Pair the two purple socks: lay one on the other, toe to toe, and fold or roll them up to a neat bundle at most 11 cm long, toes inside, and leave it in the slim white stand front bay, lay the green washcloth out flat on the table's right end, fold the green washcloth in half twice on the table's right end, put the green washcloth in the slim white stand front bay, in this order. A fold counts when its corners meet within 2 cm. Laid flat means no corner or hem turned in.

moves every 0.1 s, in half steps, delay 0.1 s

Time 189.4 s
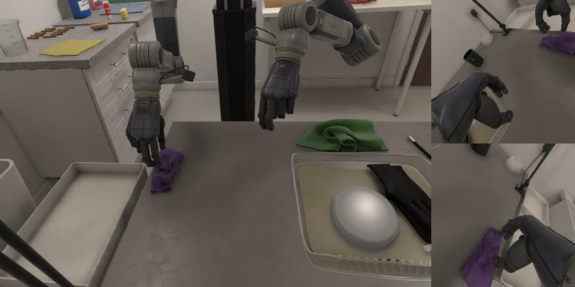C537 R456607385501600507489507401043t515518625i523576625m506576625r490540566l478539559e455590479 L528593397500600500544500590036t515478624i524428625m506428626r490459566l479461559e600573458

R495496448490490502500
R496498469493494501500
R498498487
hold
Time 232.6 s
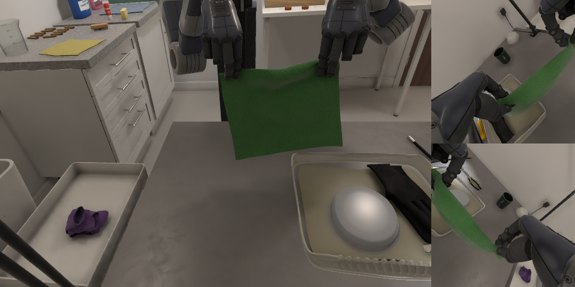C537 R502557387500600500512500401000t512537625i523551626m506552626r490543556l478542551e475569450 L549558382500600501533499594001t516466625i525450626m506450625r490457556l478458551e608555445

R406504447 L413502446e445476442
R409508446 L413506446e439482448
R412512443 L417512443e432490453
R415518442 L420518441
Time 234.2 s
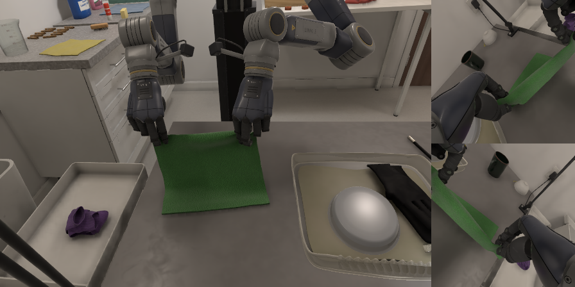C537 R462595386499600507511507401000t512537625i523551626m506552626r490543556l478542551e456585468 L511595381502600507533493594001t516466625i525450626m506450625r490457556l478458551e584566437

R512562585509500500500 L510560584509500496500e515540553
R511558587511500501500 L509558586509500496500e509540557
R508548588511500501500 L508550588511500497500e508538558
R508540583511500501500 L509540586511500497500e507532556
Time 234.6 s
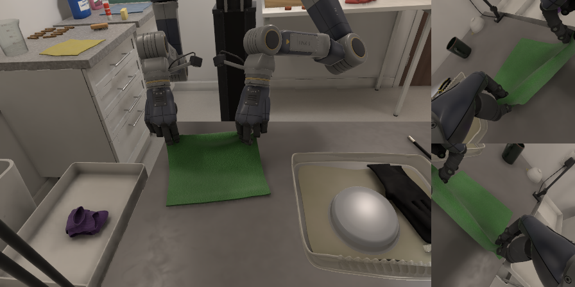C537 R464608405499599514511514402000t512537625i523551626m506552626r490543556l478542551e457592488 L513608400504599513532486594000t516466625i525450626m506450625r490457556l478458551e587576450

R507536565 L507536565
R505536539500500500500 L504536540500502500500
R502536514494500499500 L502536514495502502500
R499534497491500500500 L499534497492500503500
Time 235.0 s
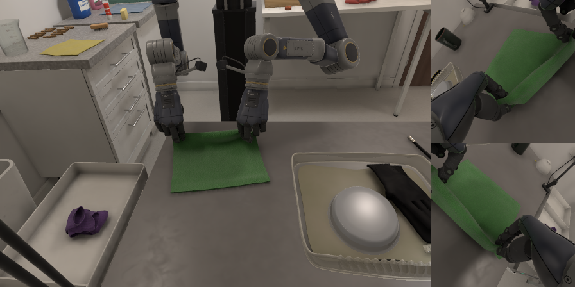C537 R466616417499599516511516402000t512537625i523551626m506552626r490543556l478542551e456593503 L515616412505599515533484593000t516466625i525450626m506450625r490457556l478458551e588582462

R499526493491500500500 L499526493492500503500
R500516496494500499500t507541479 L500516496493500501500t504460481i493519491
R498508499t505528488i498492496m500491494r500499502l500499501 Lt502473489i496509496m499506495r500501502l500500501
Rt503500497i500512500m501510498r500498507l501498505 L500502500t500499498i501488501m500485500r500502506l501502505
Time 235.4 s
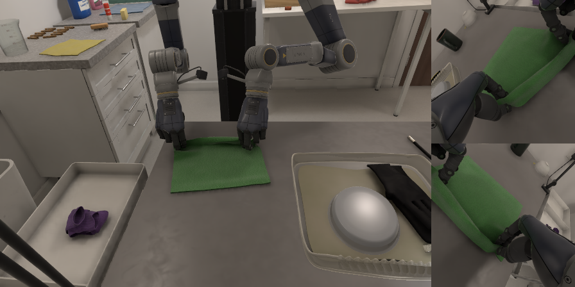C537 R466621415499599510511510401000t512537625i523551626m506552626r490543556l478542551e456593508 L514621410504599510533489594001t516466625i525450626m506450625r490457556l478458551e589584467

R499502502t502480500i501526501m500523500r500498506l500499506 Lt499519499i500476500m500470500
Rt502476500i500523500m499521500l501498507 Lt499525499i501471499l501502506
Rt501478500i499523499m499521500r500500502 Li499473498m499476499r500500502l500501504
Rt500492499i499518498m499515499r500500502 Lt500509500i498478497m499484499r500500502l500500503
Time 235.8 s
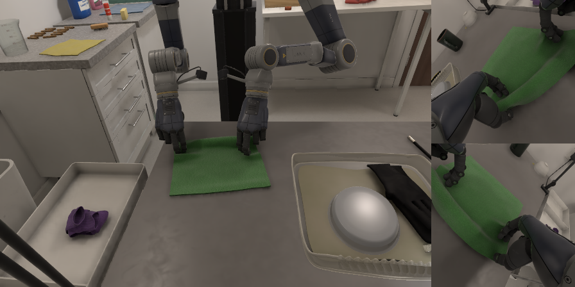C537 R465621415499600510511510401037t515519625i524571626m506572625r490541562l479540558e456593509 L514621410504599510533490594042t515483624i524428625m506425625r490459562l479461557e589584467

Ri499514498m499512499r500500502l500500501 Li497485498m499489499r500500502l500500502
Rt500501500r500500502 Lr500500502
Ri500504500m500504501r500500502 Lt500499500i499497500m500497501r500500502
Ri501500500m500501501r500500502 Lt500495499i501501501m501496501
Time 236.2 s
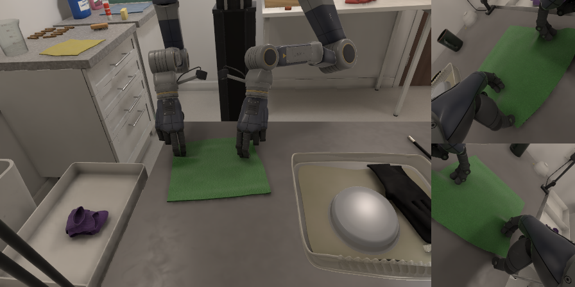C537 R465621415499600510511510401054t515515624i522586623m505584624r490540565l479539559e456593509 L514621410504599509533490594061t515487624i522410623m505413623r490459565l478461560e589584467

Ri501498501m501499501 Lt501485498i501510502m501505501r500501500l501500499
Ri501497501m501498501 L501502503502500501500t502474495i501517501m501512500r500500497l501500497
Ri501496502m501498502 Lt503467491i500522499m500517498
Ri501495502m500497502 Lt502479494r500500497
Ri501494501m500497501 Lt500495500i500508500m500507500r500500497l501500497
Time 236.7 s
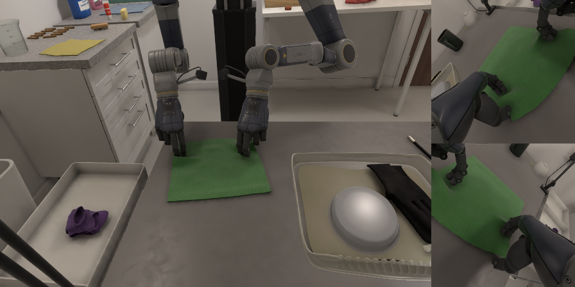C537 R465621415499600509511509401052t515515624i524583625m506582625r490540566l479539559e456593509 L514621410503600509533490594024t517464620i523425624m506424623r490460563l479461557e589584468

Rm500497501 Lt499506504
Ri500496500m500497500 Lt498509505i500500501m500500502r500500497
R500502504t500496500i499502500m500503500 L499498502t499507503l500500498
R501492507500498500500i499503500 L500488504497500501500t499510503i500496501m500496501r500499500l500499500
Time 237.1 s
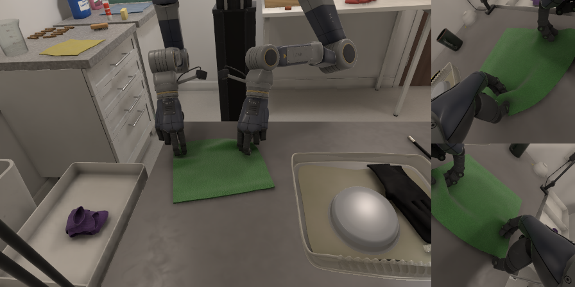C537 R465621415499600509511509401048t515515624i524578626m506579626r490540566l479539559e456593509 L514621410503599510533490594013t516460621i523433624m506430623r490460560l479461555e589584468

R502478510496500500500i499504500m500505500 L501474507495500502500t499518502i501490501m500491501r500499503l500500502
R500454513491500500500i500503500 L502452513490500502500t499523502i501486501m500488501r500501504l500500505e511496501
R500438518488500498500m500501500 L502438517487500502500t500519501r500502504e512494499
R501446516490500497500m500499500 L502446514489500503500r500501503l500500503e508498502
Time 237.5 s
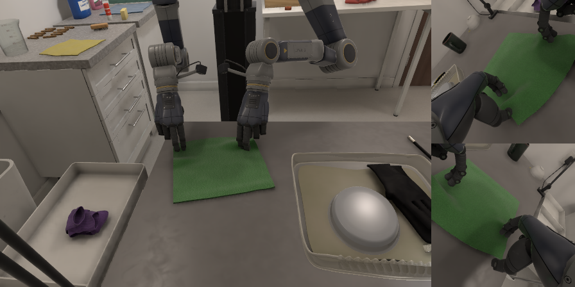C537 R466616416499600506512506401056t515512624i523582626m506583626r490540566l479539559e456593510 L515616411502600506533494594039t515477624i524424625m506422625r490460562l479461556e590584468

R502466510494500499500 L502466510494500503500t500505500l500500502e504500502
R500484504 L502484505
Lr500499501
hold
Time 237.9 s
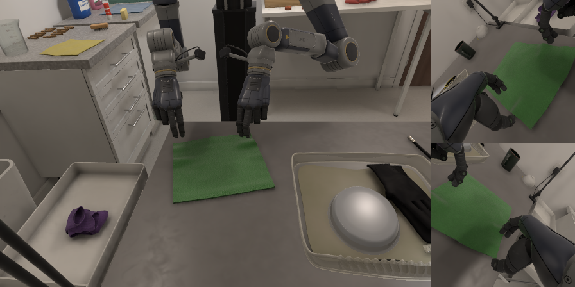C537 R466608418500600500511500401056t515512624i524583626m506582626r490540566l479539559e456593512 L515607413500600500533500594056t515489625i524418625m506418625r490461565l479461560e591583469

Lr500499501
hold
hold
R502498501
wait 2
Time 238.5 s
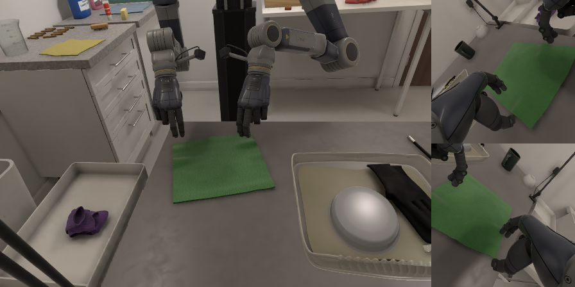C537 R466607418500600500511500401056t515512624i524583626m506582626r490540566l479539559e456593512 L515607413500600500533500594056t515489625i524418625m506418625r491460566l479461560e591583469

R501500503
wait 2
R499510497500492500500t500509500i500492500m500491500 L499512511500492500500t500492500i500508500m500508500
R499524493500482500500t500512500i500488500m500488500 L495526522500482500500t500488500i500512500m500512500
R498540490498474499500t500512500i500488500m500488500 L491540534498474499500t500488500i500512500m500512500
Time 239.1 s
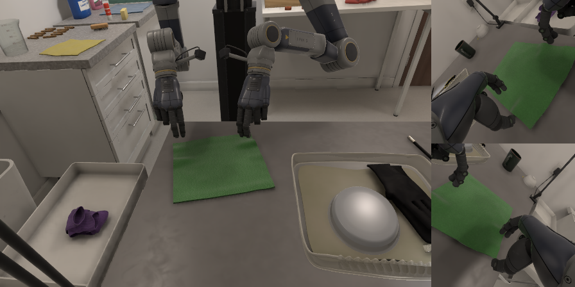C537 R466609418500600500514500401053t515513624i524581626m506581626r490540566l479539559e456593512 L515608414500600501531500595054t515488625i524419626m506419625r491460566l479461560e590584470

R498552487498470499500t500502500i500498500m500498500 L491550538498470499500t500491500i500506500m500505500
R499550493500478500500t501513497i499493498m500493497r500500498l500500499 L493548530500478500500t500497500i500504500m500504500
R498540499500490500500t500503500i500496500m500497500r500499500l501500500 L497540519500490500500t500497500
R498526508i500496500r500500501 L499528515500496500500t501493498i499505499m500505499l500500499
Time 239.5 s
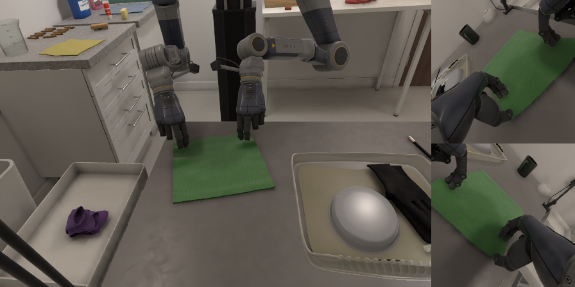C537 R466619416500600500533500405032t515524624i524571625m506571625r490540566l478539559e457593512 L513618421500600500512500599030t515476625i524431626m506430625r491460566l479461560e587587476

R497512514t500505500i500497500m500497500r499500500 L502512514t500498500i500501500m500501500
R495498518t502518495i499490498m500491497r500500497l500500498 L502498517t500495498i500504499m500502499
R494488515t502521493i499489497m500489496r500500498l500500498 L502488514t500494499i500504499m500502499r499500498l500500499
R498466504t501509496i499495498m500496498 L501466503t500498499i500501499m500500499r500500499
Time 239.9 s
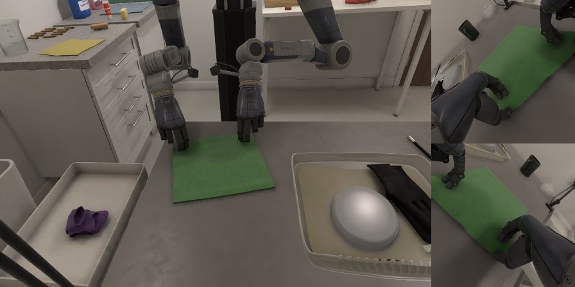C537 R465622418500600500534500406016t515533623i523564625m506564624r490540565l479539559e457592515 L513621424500600500510500599023t515471624i524434625m506433625r491460566l479461559e589586476

R502446492t499488503i501508501m500508502r500500501l500500501 L500444491t500506501i500494501m500495501l501500500
R502448488t498475506i501516503m500516504r500500502l500500502 L504448488t500512501i500490501m500492501r500500501l500500501
R501462489t499477505i501514502m500514503 L502464492t500511501i500491501m500493501
R500480496 L502482496i500495500l500500501
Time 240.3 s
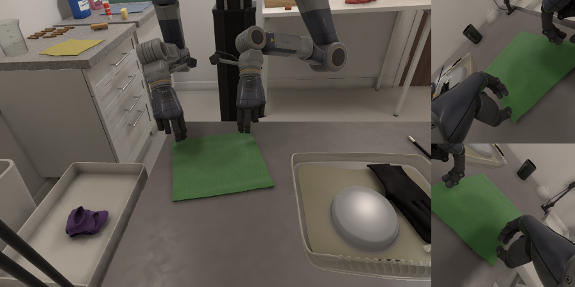C537 R465613417500600500534500406018t516533622i523566625m506566624r490540565l479539558e457593510 L513612423500600500511500599028t515473624i524431625m506430625r490460565l479461559e585588477

L500494500r500500501
R501498503
hold
L502502501
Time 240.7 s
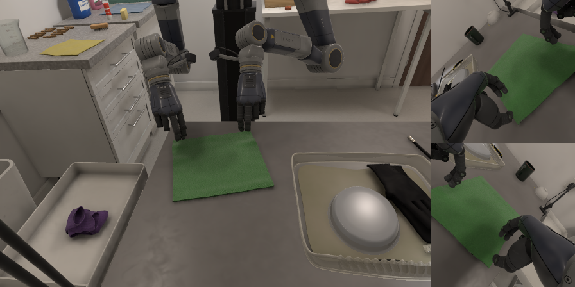C537 R465610416500600500534500406040t515519624i524574625m506574625r490540566l479539559e457593508 L513610422500600500511500599039t515480624i524426625m506426625r490460566l479461560e583589478

R500510504 L502510505
R497522510 L502520510
R496536512 L501536512
R496546512 L501546512
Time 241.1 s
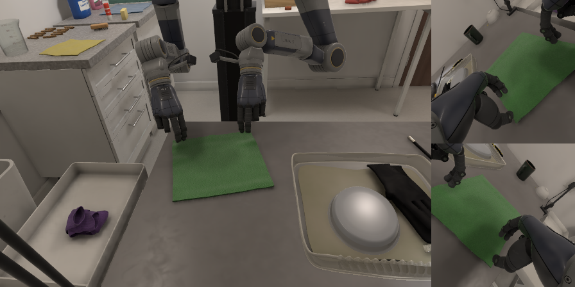C537 R465613417500600500534500406040t515519624i524574625m506574625r490540566l479539559e457593510 L514612423500600500511500599039t515480624i524426625m506426625r490460566l479461560e585588477

R498544508 L503544508
R499534502 L501534503
R500522500 L499522502
R501512503 L501512503
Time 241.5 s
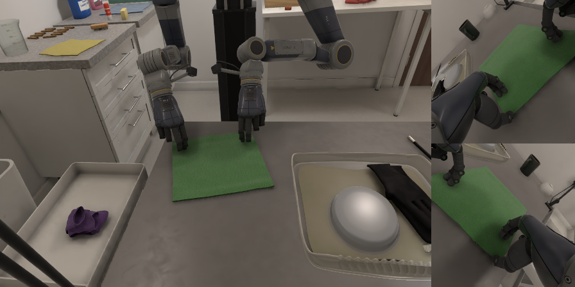C537 R464622418500600500534500406040t515519624i524574625m506574625r490540566l479539559e457592515 L514622424500600500511500599039t515480624i524426625m506426625r490460566l479461560e590586476

R500512504
Rt500506500i500496500m500496500 Lt500496500i500504500m501504500
L500510500
hold
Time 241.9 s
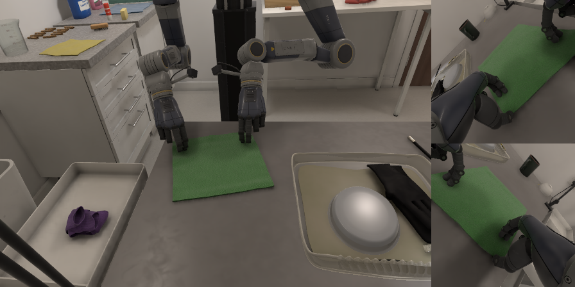C537 R464622418501600499534499406038t515520624i523573625m506573625r490540566l479539559e457592516 L514622424499600499511501599038t515480624i524426625m506427625r490460566l479461560e591586476

Rt500505500i500496501m500496501 Lt500497500i500504500m500504500
Rt500504500 Lt500497501i500504501m500504501
Rt500504500i500496500m500496500
Rt500504500i500494500m500495500 Lt500496500i500505500m500504500
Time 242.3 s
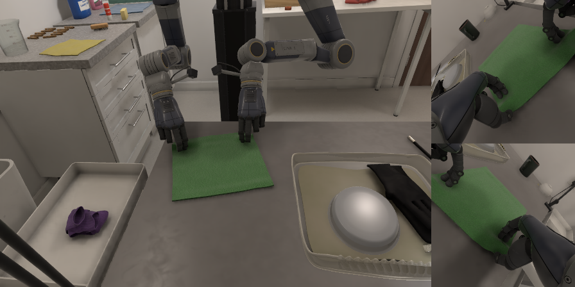C537 R464622418501600498534498406028t515526624i523569626m506569625r490540566l479539559e457592516 L514622424499600499511501599031t515477624i524430625m507432625r490460566l479461560e591586476

Rt500504500i500494500m500495500 Lt500494500i500507499m500505500
Rt500504500i500495500 Li500507499m500505500
Rt500504500i500494499m500495500 Lt501495500i500506500m500504500
Rt500504500i500494499m500495500 Lt501494500i500505500m500504500
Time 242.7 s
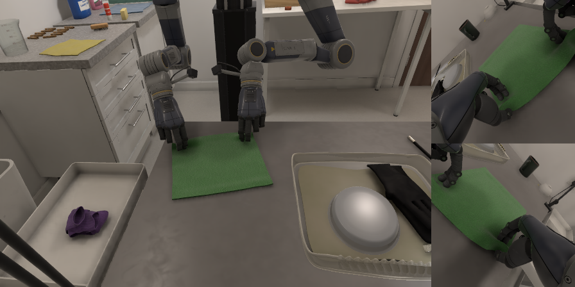C537 R464622418501600498534498406019t515530624i524564626m506564625r490540566l479539559e457592516 L514622424499600499511501599022t514473625i524435625m507437625r490460566l479461560e591586476

Rt500504500i500494500 Li500505500m500504500
R498512504t500504500m500496500 Lt501494500i500506500m500504501
Rt500504500i500496500m500496500 Lt501494500i499506500m500504501
Rt500505500i500499500m500496501 Lt501494500i499506500m500505501
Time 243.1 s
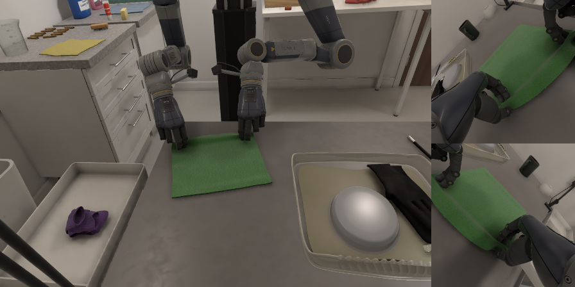C537 R465622418501600498534498406010t515534625i524559626m506559625r490540566l479539559e457592516 L514622424499600499511501599013t514469625i524440626m507441625r490460566l479461560e591586476

Rt500506500m500495501 L501512503t500493500i499507500m500506500
Rt500507499m500495500 Lt500492499i500507499m500506499
Rt501516495i499492498m499493497r500500499l500500499 Lt500497499i500508498m500501499
Rt503530487i497484494m499486492r500500497l501500497 Lt501488497i499507498m499506498
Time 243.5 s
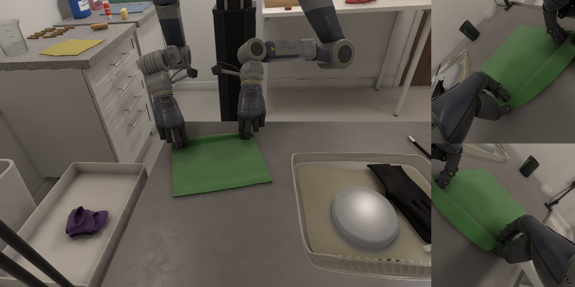C537 R465622418501600499534498406007t515535626i524558626m507556626r490540566l479539559e457592515 L514622424499600499511501599005t515466626i524446627m507445626r490460566l479461560e591586476

Rt505539479i496479491m498482489 Lt502475490i496512495m498512494r500500497l500500498
Rt505537480m498482490r500500497 Lt504463483i494517492m498518491
Rm497483491r500500497l501500498 Lt505460479i494519490m498519489r500500497l501500497
R496506500l501500498 L503506499t505461480i494519491r500500497l501499497
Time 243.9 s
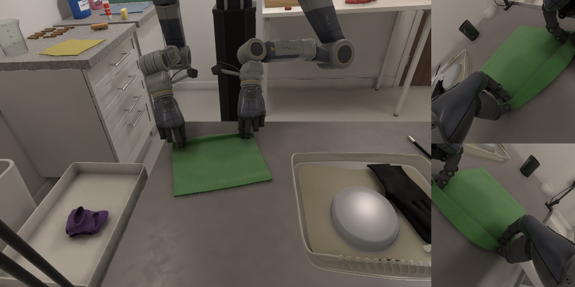C537 R465622418501600499534499406001t514539624i518555625m507555625r490540563l479539557e457592515 L514622424499600499511501599001t515464625i524448626m506447625r490460564l479461558e590586476

R496494495r500500497l500500498 L503494495i493518491r500500497
R498474483r500500497l500500498 L503474481r500500497l500500498
R501452467502500501500l500500498 L505450464503500499500m498517490r500500497l500500498
R504442453505500503500r500501498l500501498 L509444453505500498500l500500498e455514492
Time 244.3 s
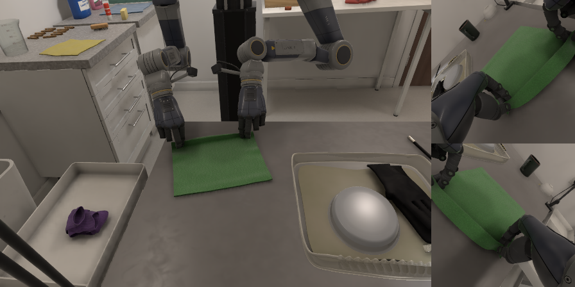C537 R465620416501600500534500406000t513539624i517555625m506554625r490540560l479539554e457593512 L514619422500600500511500599000t515463625i525448626m507448625r490460561l479460555e589587476

R504446444507500504500r500501498 L510452446508500497500r500499497l500499498e467500460
R505458446507500504500l500501499 L507460447508500497500l500499498
R503470459505502503500r499501499l500501499 L506470458504500500500l500499498
R501480476504502502500 L504482475502500501500r499499499
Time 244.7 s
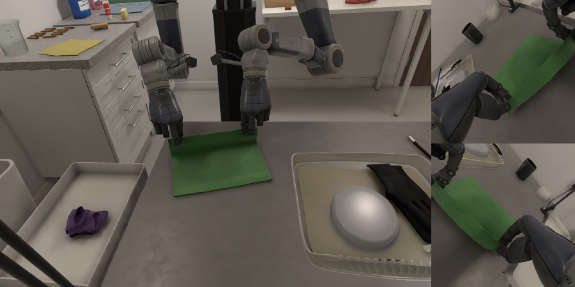C537 R466609405499600505534505406000t513539624i517554625m506554625r490540557l479540552e457593494 L515609411501600506511494599000t515463625i526448626m506448625r490459558l479459553e582587469

R498488490r500501499l500501499 L502490492r499499499l500499499
Rr500502499l500501499
Lr500499499
L502500501
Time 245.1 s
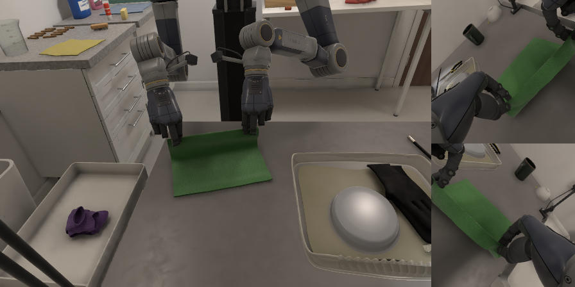C537 R466606401498600507533507406000t513539624i517554625m506554625r490542556l478541551e457592488 L516606407500600507511493599000t515463625i526448626m506448625r490458557l478458551e582586465

Lr500499499
R500500496 L504500497503500499500
R506502485504498502500 L508504489505498498500
R513508466507496504500 L514510473507496499500
